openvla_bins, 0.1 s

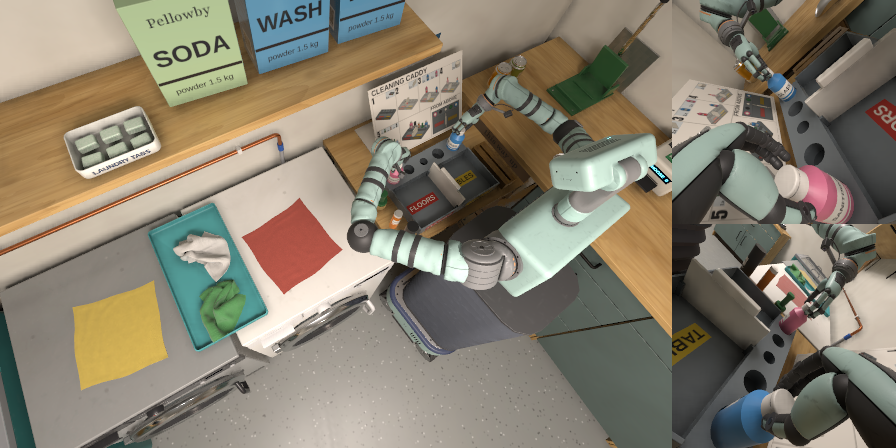R 473 -349 1363, -8 40 91, -90 37 -24, 20, tips 11 22 104, 16 54 105, 3 55 104. L 224 -210 1291, -3 38 92, -70 65 -30, 48, tips 13 -9 104, 17 -70 105, 4 -69 105. Base. Camera 1234, 4 -39 -92

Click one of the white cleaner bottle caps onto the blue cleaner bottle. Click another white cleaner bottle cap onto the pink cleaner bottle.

128 128 129 128 128 128 17 128 128 128 128 128 128 128 128 128 128 128 128 128 128 128 152 128 128 128 128 128 128 128 128 128 128 128 128
